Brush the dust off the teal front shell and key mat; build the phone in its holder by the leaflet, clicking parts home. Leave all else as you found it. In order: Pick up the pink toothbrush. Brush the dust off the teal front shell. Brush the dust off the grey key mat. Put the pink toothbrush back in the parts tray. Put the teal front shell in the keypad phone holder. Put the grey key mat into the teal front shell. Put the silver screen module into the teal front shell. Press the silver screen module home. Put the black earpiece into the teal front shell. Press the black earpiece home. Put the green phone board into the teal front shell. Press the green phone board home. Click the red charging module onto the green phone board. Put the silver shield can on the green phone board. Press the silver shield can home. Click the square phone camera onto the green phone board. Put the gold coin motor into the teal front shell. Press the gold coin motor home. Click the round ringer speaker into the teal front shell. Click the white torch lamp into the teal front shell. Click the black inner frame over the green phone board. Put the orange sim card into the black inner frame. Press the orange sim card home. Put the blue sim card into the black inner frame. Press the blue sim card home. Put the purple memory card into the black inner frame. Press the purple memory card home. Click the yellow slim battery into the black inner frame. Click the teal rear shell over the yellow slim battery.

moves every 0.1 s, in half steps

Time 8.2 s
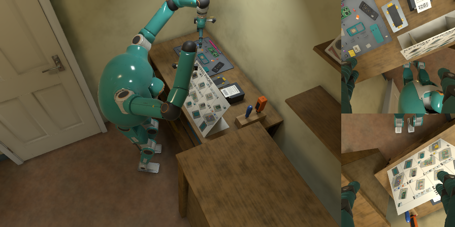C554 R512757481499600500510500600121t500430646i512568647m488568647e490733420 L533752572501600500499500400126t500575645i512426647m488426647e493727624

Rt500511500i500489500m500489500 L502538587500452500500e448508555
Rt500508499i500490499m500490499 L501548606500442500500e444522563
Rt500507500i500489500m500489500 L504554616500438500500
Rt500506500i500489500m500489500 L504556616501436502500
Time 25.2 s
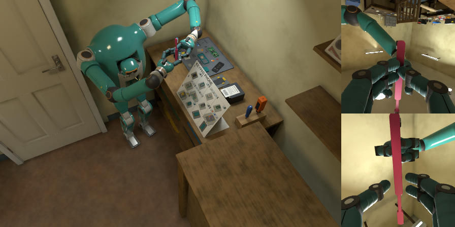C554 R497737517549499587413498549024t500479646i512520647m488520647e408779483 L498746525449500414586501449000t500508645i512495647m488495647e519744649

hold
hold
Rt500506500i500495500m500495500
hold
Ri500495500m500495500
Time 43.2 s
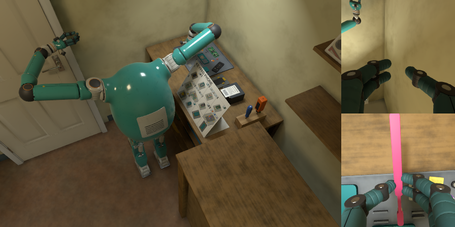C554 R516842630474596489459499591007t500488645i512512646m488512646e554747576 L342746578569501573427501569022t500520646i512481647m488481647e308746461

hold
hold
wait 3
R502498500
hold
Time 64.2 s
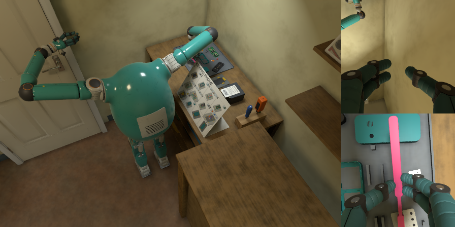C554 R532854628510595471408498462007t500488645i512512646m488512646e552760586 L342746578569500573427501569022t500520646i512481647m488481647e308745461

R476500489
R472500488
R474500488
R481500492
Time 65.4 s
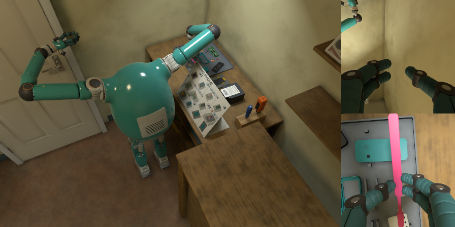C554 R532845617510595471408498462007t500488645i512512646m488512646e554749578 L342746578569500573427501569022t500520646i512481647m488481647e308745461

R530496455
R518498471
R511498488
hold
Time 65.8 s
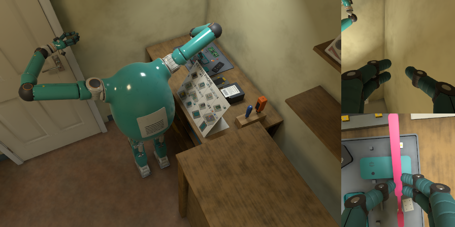C554 R536844610510595471408498462007t500488645i512512646m488512646e554743573 L342746578569500573427501569022t500520646i512481647m488481647e308745461

R500500500
hold
R498496500 Lt500495500i500505500m500505500
R486476499 L504500501500502500500t500497499i500503499m500502499
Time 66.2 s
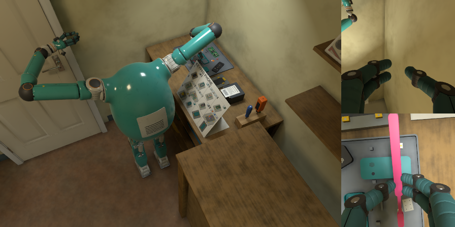C554 R536843610510595471408498462007t500488645i512512646m488512646e554743573 L342746578569500573427501569019t500518646i512483647m488482647e308745461

R468452497 L509500504500504500500t500493498i500506498m500505499
R440434495 L515500507500504500500t500499500i500502500m500501500
R415424494 L518500510500506500500t500496499i500503499m500503499
R404424492 L520500510500506500500t500500501i500500501m500501501
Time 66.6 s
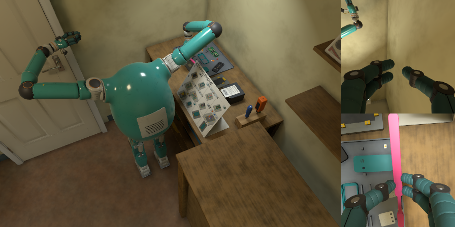C554 R521828609510595471408498462007t500488645i512512646m488512646e554740571 L345746580572501570430501572012t500514645i512486646m488485646e307745464

R400426491497498504500 L520500510500506500500t500498500i500501500m500501500
R402428491492486519500 L521500508500508500500t500501501i500500501
R403428494487474534500 L521500508500508500500
R405428494484466546500 L521500508500506500500
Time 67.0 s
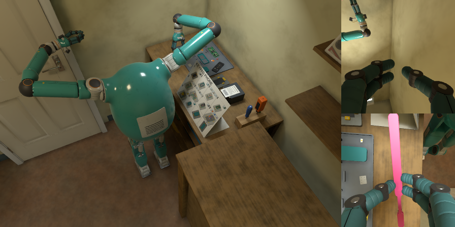C554 R499812608498594466415480450007t500488645i512512646m488512646e553743575 L350746582575501566434501575012t500515646i512486647m488486646e306744468

R405428494485464552500 L520502510500506500500
R403428494488464555500 L520502510500506500500
R403428494492466558500 L520500510500506500500
R403428494496468558500 L521500508502506500500
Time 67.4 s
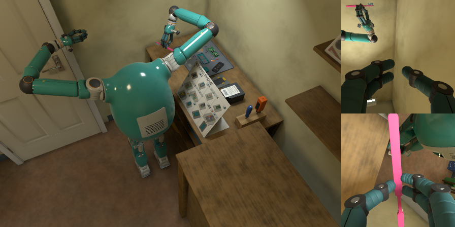C554 R477796606471584455447447434007t500488645i512512646m488512646e551748582 L355746584578501562438501578012t500515646i512486647m488486646e306744472

R403430494500470559500e481514533 L521500508502506500500
R405430494504472560500 L521500508500506500500
R405428494506474560500 L518500510500506500500
R406428492510478561500 L521498508500508500500
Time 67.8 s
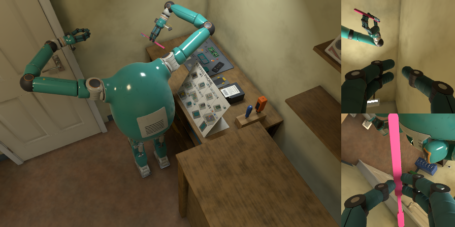C554 R455780605447567449490435425007t500488645i512511646m488512646e547752590 L359746586581500558442500581012t500515646i512486647m488486646e305744476

R404430492511480562500 L520502510500508500500
R403430494514482560500 L520502510500506500500
R403432494516486561500 L520502510500506500500
R403432494520490561500e457562550 L519500508500506500500
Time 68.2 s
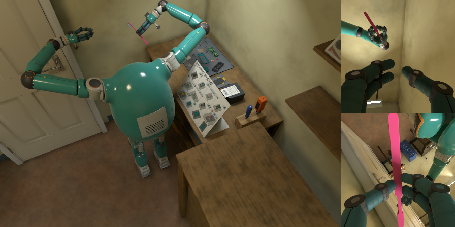C554 R433764604428544447527448419007t500488645i512511646m488512646e540759599 L364746588584500554446500584012t500515646i512486647m488486646e305744481

R404432492522492562500e439592559 L521500508500506500500e500496520
R403432494522496562500e420606559 L520500510500506500500e501494523
R403428494524500562500e408594550 L521496508502508500500e501494523
R403434494524504560500e407568542 L518504510500506500500
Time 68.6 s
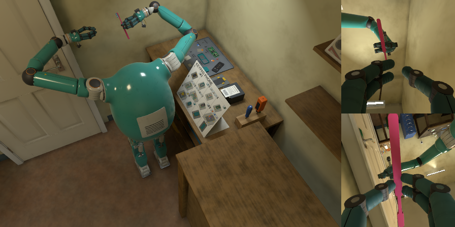C554 R411749602415517450547481414007t500488645i512511646m488512646e522779612 L368746590587500550450500587012t500515646i512486647m488486646e305743486

R404430492523506554500e413534533 L519500508500506500500
R414438492514504532500 L519500506500506500500
R428446493504502511500 L515500505500506500500
R446462497 L511502506
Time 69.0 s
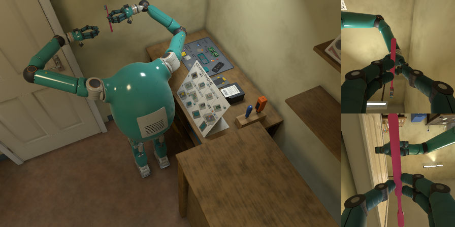C554 R393735601412503453547498412007t500488645i512511646m488512646e504780618 L372746591589500546454500589012t500515646i512486647m488486646e305743491

R464476496 L507500504
R484490499
R496496499
R500500502500502500500
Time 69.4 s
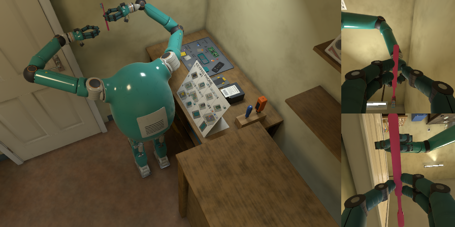C554 R390733601412503453547498412007t500488645i512511646m488512646e499777619 L373746591589500546454500589012t500515646i512486647m488486646e305743491

hold
L502500502
L507500504502502500500
L514498503
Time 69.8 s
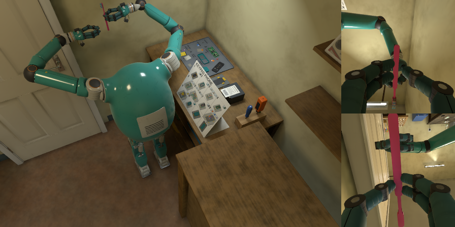C554 R390733601411503454546498411007t500488645i512511646m488512646e499777619 L374746592589500545455499589012t500515646i512486647m488486646e305743492

L522496505
L527494506
L531496509502502500500
L530498511
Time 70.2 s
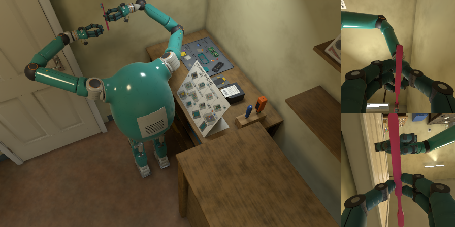C554 R390733601411503454546498411007t500488645i512511646m488512646e499777619 L380745593590500544456498590012t500515646i512486647m488486646e305743495

L528500512
L528500512e506492520
L521500508
L513498505
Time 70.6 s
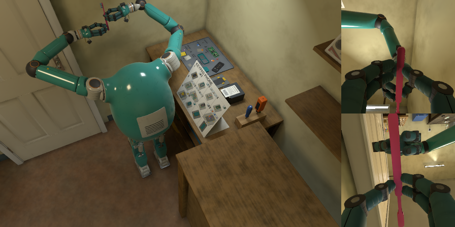C554 R390733601411503454546498411007t500488645i512511646m488512646e500777619 L385745595590500544456498590012t500515646i512486647m488486646e306742499

L505502505
L502500502
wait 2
Lt500495500i500506500m500504501
hold
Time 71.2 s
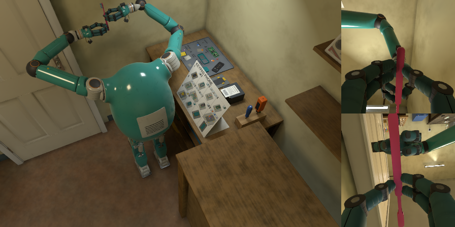C554 R390733601411503454546498411007t500488645i512511646m488512646e499777619 L385745596590500544456498590011t500514646i512487647m488486646e306742500

Lt500495500i500506500m500505500
Lt500494500i500506500m500506500
Lt500495500m500506500
Lt500498500i500502500m500503500
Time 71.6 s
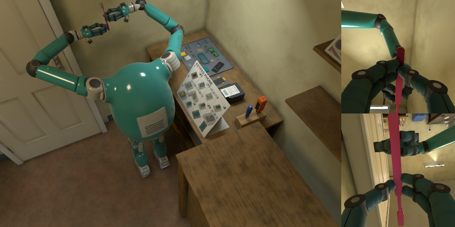C554 R390733601411503454546498411007t500488645i512512646m488512646e500777619 L385745596590500544456498590000t500508646i512494647m488492647e306742500

Lt500497498i500503498m500502498
R500500500 Lt500494496i500506497m500504497
Lt500492496
Rt500513494i500489495m500490496 Li500506497
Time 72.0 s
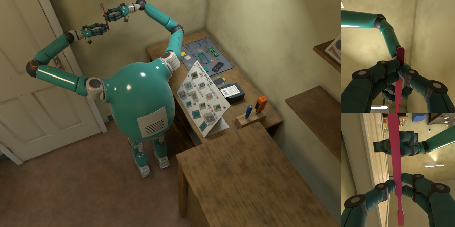C554 R390733601411503454546498411008t500488645i512512646m488512646e500777619 L385745596590500544456499590000t500508645i512495647m488494646e306742500

Rt500501500i500499500m500499500
Rt500498500i500501500m500501500
Rt500497500i500502500m500503500
Rt500497499i500503499m500503499
Rt500495500i500505500m500505500
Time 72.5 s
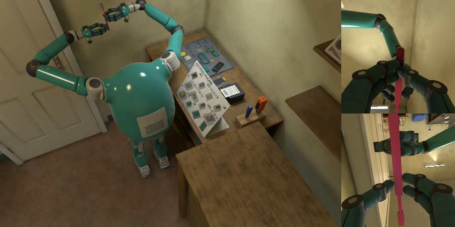C554 R390733601411503454546498411014t500484645i512515646m488516646e500777619 L385745596590500544456499590000t500508645i512494647m488494646e306742500

Ri500505500
hold
hold
Rt500499500
R509500504
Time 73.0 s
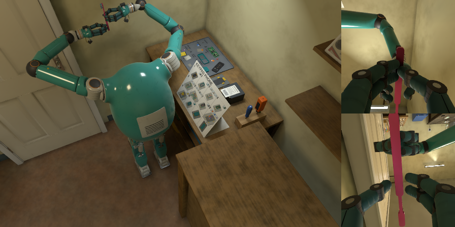C554 R390733601411503454546498411021t500481645i512519646m488519646e500777619 L385745596590500544456498590000t500507645i512494647m488494646e306742500

R526500514
R544498524e534504495
R561498531e543506491
R561498531e539508490
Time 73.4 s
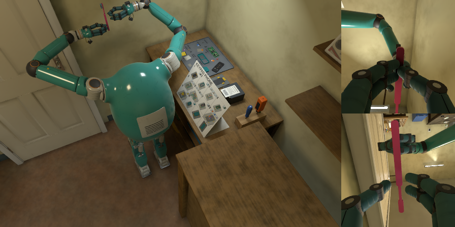C554 R399733606411503454546498411022t500480645i512519646m488519646e506779618 L385745596590500544456499590000t500507645i512494647m488494646e306742500

R546496522e528504492
R524500513
R509500506
hold
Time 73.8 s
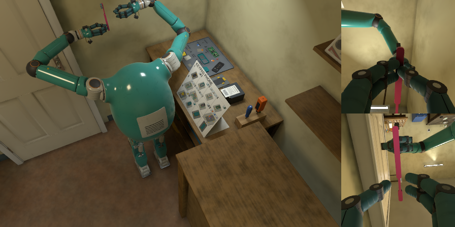C554 R406733609411503454546498411022t500480645i512519646m488519646e510779617 L385745596590500544456498590000t500507645i512494647m488494646e306742500

hold
R514506501497504483500 L486504489493500513500
R532514505495510464500 L468508479484502527500
R550520506494520450500 L452510467477502540500
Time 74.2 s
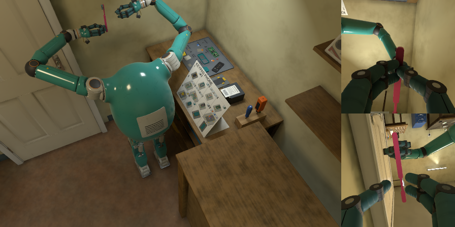C554 R409734610411514457542491410022t500480645i512519646m488519646e515774615 L382746593589511543456499590000t500506645i512493647m488496645e307738497

R560526508492526439500 L442518463473500551500
R563528509492532433500e553408464 L437520460470500557500
R561530511492536433500e538414465 L435522462468500557500
R561530511495542438500 L436522462468500557500
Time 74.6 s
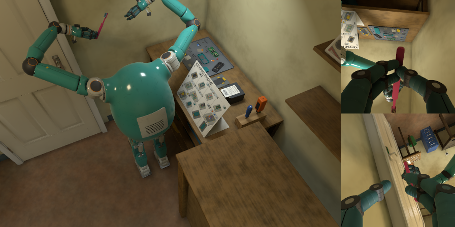C554 R423741612419553475511472405022t500480645i512519646m488519647e526755608 L368752585576553537456501590000t500506645i512493647m488496645e312727490

R561532513496544440500 L438522462470500557500
R561530511498548442500 L441520461470500557500e529458508
R561530511501552445500 L441522461470500557500i500506498e530458511
R561532511505554448500 L441522461469500559500
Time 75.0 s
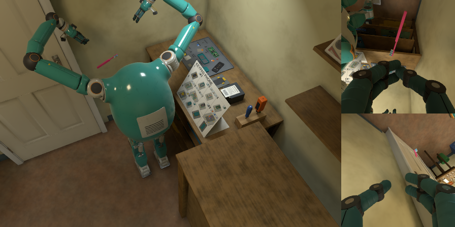C554 R437749615445583499464475410022t500480645i512519646m488519647e528745604 L354758576546586521454502589000t500504644i512496646m488496645e317719491

R558528508508554451500 L443522461470500557500m500503499e520476521
R551530509511550457500 L450522465473500551500e515484524
R541524509511542466500 L457520472477500542500
R531518507509530475500e493482496 L470516479483502531500
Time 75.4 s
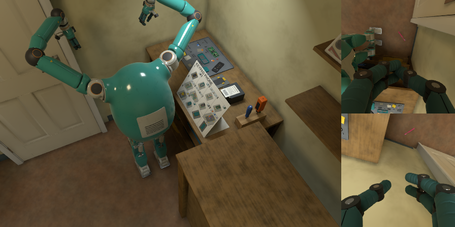C554 R449755618477595521430499429022t500480645i512519646m488519647e526739603 L341762568510599503452502588000t500504644i512497646m488496645e321715494

R520512502505520485500e500478490 L482510486490502520500t500499500i500501500m500499501
R510506500504510493500 L491504492494500511500
Li500502499
Lm500501500
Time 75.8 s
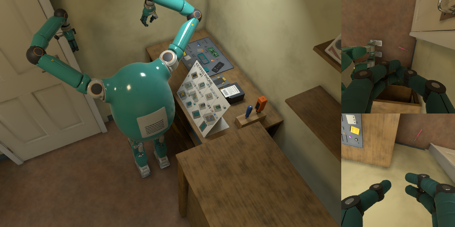C554 R452757618487596525423506436022t500480645i512519646m488519647e526737602 L338764566500600498452502588000t500505645i512496647m488495646e322714495

R500500500
hold
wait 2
R500502500
hold
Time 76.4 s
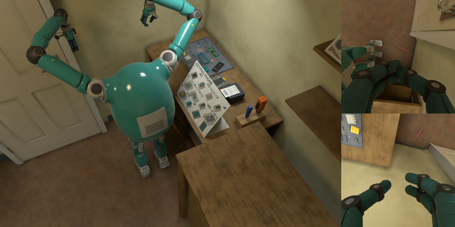C554 R452757618486596525423506436022t500480645i512519646m488519647e526737602 L338764566500600498453502588000t500505645i512496646m488495646e322714495

hold
hold
L499532494500492500500t500499500i500501500m500500499
L499568487500484500500t500504500i500496500m500496500e475528491
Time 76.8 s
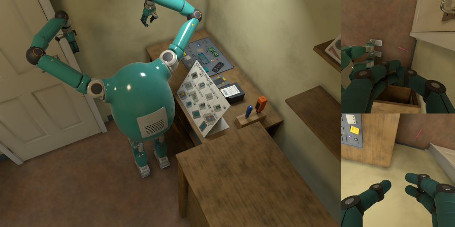C554 R453757618486596525423506436022t500480645i512519646m488519647e526737602 L338769565500600498449502586000t500505645i512496647m488495646e321715495

L498602479500476500500t500509500i500491500m500491500
L497622475500468500500t500510500i500489500m500490501
L498632473500466502500m500493501
L498634473500466502500e478532497
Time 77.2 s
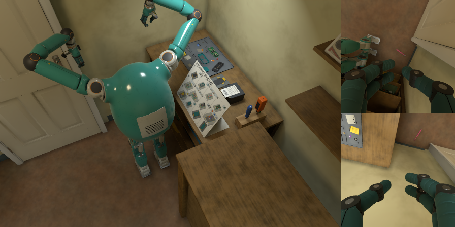C554 R452757618486596525423506436022t500480645i512519646m488519647e526737602 L338795560500600498430501572012t500515645i512486646m488486646e315723492

L498634471500466500500i500498500e477536501
L498634471502466500500e474546507
L496636472500466500500e468558514
Re497502504 L496632472500464500500e474560519
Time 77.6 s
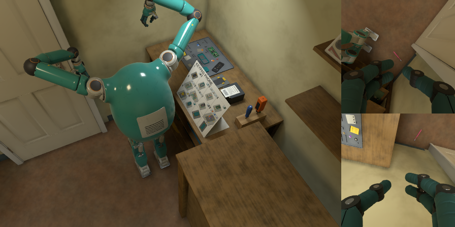C554 R452757618487596525424506436022t500480645i512519646m488519647e526737602 L337826554500600497414502551013t500516645i512485646m488485647e309733494

L498630473502464500500e475564519
R500496498 L498630473502466502500e480566528
L498634471502466502500e484564536
L498638471500466500500e483580533
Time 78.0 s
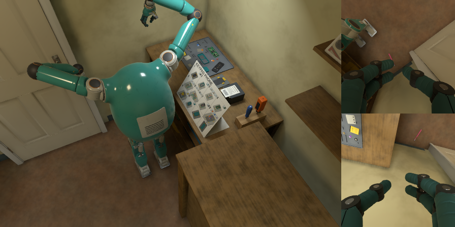C554 R452757618486596525423506436022t500480645i512519646m488519647e526736601 L336855549500600498404501526013t500516645i512485646m488485647e305747501

L495632474502466500500
L496632472502466500500
L496632471500466502500
L498634471500466502500e502596527
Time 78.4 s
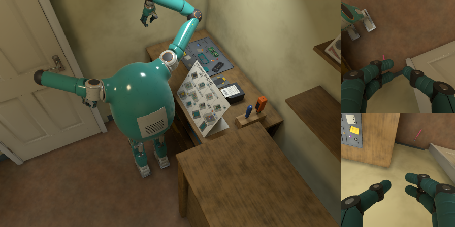C554 R452757618486596525423506436022t500480645i512519646m488519647e526736601 L335884543500600497400500501013t500516645i512485646m488485647e303767507

L498634473502466500500e503608507
L497628475502466500500e506612491
L497616475502470502500e512600490
L496594481502474502500e515582487
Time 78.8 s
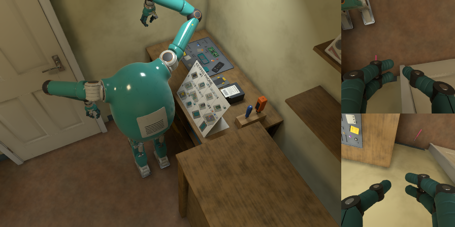C554 R452757618486596525424506436022t500480645i512519646m488519647e526737601 L335911538500600498403500477013t500516645i512485646m488485647e304790508

L499570485500482500500e513566478
L500548490500488500500e510546482
L497524495e506522493
hold
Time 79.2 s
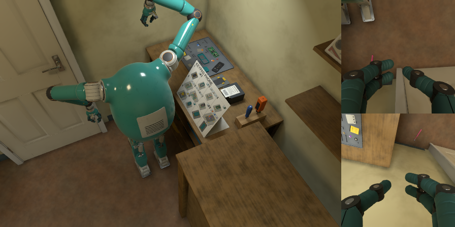C554 R452757618486596525423506436022t500480645i512519646m488519647e526736601 L334920536501600498405500469013t500516645i512485646m488485647e307800505

hold
L500498500
hold
L502500500e499514477
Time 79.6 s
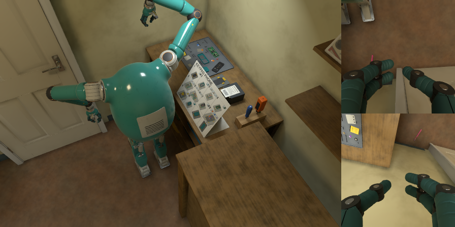C554 R452757618486596525423506436022t500480645i512519646m488519647e526736601 L334920536501600498405500469013t500516645i512485646m488485647e307800505

Le499526455
Le501532447
Le505532448
L502502500e508534451
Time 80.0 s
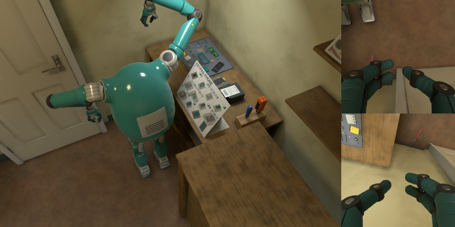C554 R452757618486596525424506436022t500480645i512519646m488519647e526736601 L335920536501600498405500469013t500516645i512485646m488485647e307807495

L502500502502500500500e510534453
Le514536452
Le518538453
Le522538456
